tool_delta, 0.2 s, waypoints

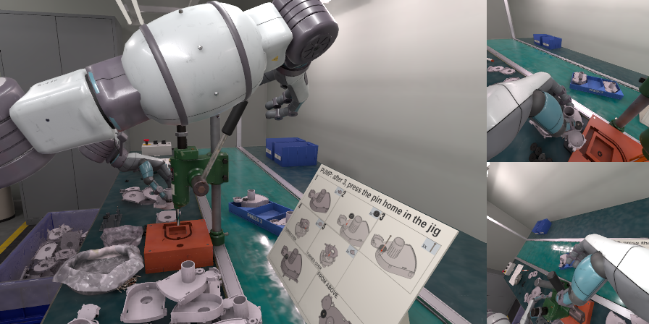R 31 30 713, -64 42 64, 77 36 53, 72, tips 21 11 153, 30 104 155, 6 104 154. L -241 331 969, 57 78 -27, -43 0 -90, 20, tips 21 -36 153, 34 -76 154, 9 -76 154. Base. Camera 1231, 0 23 97, 100 -1 0

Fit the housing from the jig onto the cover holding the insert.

R500500500500500500499t500499500i500500500m500500500 L488456481498500502485t502477493i498510497m500509496 B500500500
